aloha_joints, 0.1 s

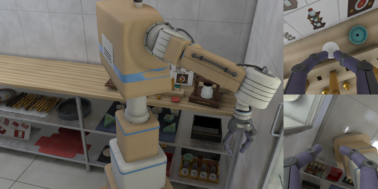R joints 70 67 -90 119 -84 -18 -27, 262 -420 176, -4 -11 -99, -98 21 2, 33, tips 0 -25 146, 0 25 146. L joints 57 64 -84 100 -61 -32 -115, 357 450 120, 21 15 -97, 59 -81 1, 9, tips 0 13 146, 0 -12 146. Torso joints 644. Base. Camera -333 -978 838, 30 82 -49, 94 -35 0
[0.991, 1.117, -1.471, 1.743, -1.057, -0.555, -2.008, 0.07, 0.000, 0.013, 0.146, 0.000, -0.012, 0.146, 1.219, 1.169, -1.572, 2.068, -1.460, -0.319, -0.463, 0.26, 0.000, -0.025, 0.146, 0.000, 0.025, 0.146, 0.644, 0.000, 0.000, 0.000]

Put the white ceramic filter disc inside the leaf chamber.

[1.124, 1.113, -1.430, 1.849, -1.263, -0.510, -1.941, 0.00, 0.000, 0.007, 0.143, 0.000, -0.003, 0.142, 1.217, 1.169, -1.573, 2.066, -1.458, -0.320, -0.465, 0.26, 0.000, -0.026, 0.146, 0.000, 0.024, 0.146, 0.644, 0.000, 0.000, 0.000]
